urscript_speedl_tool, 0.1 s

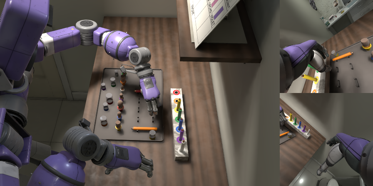R -43 793 376, 0 100 0, 99 0 13, 96, tips 15 -12 123, 21 106 124, 4 106 125, -13 107 122. L 38 961 722, 18 97 -17, -24 21 95, 34, tips 15 -22 125, 24 -71 125, 7 -71 126, -10 -40 66. Base. Camera 1055, -1 77 64, 100 1 0

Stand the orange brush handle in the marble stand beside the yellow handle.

speedl(in_tool([0.000, 0.000, 0.000, 0.00, 0.00, 0.00]), a=5) # right
rq_move(0) # right
set_thumb([0.000, 0.000, 0.000]) # right
set_index([0.000, 0.000, 0.000]) # right
set_middle([0.000, 0.000, 0.000]) # right
set_ring([0.000, 0.000, 0.000]) # right
speedl(in_tool([0.081, -0.056, 0.047, -0.22, -0.38, 0.55]), a=5) # left
rq_move(163) # left
set_thumb([0.000, 0.000, 0.000]) # left
set_index([0.000, 0.000, 0.000]) # left
set_middle([0.000, 0.000, 0.000]) # left
set_ring([0.000, 0.000, 0.000]) # left
set_base([0.000, 0.000, 0.00])
